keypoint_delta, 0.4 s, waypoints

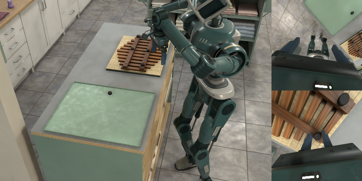R 115 1234 2181, -18 98 -11, -53 0 85, 34. L 102 850 1316, 0 100 0, -31 0 95, 110. Base. Camera 1297, -1 63 78, 100 1 0

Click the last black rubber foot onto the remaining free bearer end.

R481469458501500498500499508 B500500500
